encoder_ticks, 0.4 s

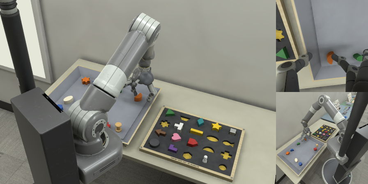R joints -8 51 26 95 -41 47 -70, 575 271 886, -1 2 -100, -27 96 3, 62, tips 0 -44 176, 30 124 157, 0 42 178, -30 124 157. Torso joints 839. Base. Camera -369 -734 2042, 52 57 -64, 75 -66 2
1956,2633,2341,3130,1577,2579,1255,62,0,-44,176,30,124,157,0,42,178,-30,124,157,839,0,0,2048

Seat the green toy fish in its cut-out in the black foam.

1821,2685,2330,3011,1586,2635,1358,62,0,-44,176,30,125,157,0,42,178,-30,124,157,839,0,0,2048
